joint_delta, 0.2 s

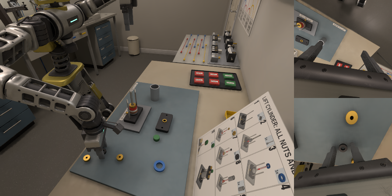R joints 80 86 -108 92 -92 62 0, 340 -508 26, -1 0 -100, 12 -99 0, 40. L joints 113 8 -83 82 -69 102 -102, 403 -26 359, 0 0 -100, 0 100 0, 110. Torso joints 429. Base. Camera 553 -843 526, -8 80 -60, 100 7 -5

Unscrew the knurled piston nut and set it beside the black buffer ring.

R514513516514498531501500 B500500500
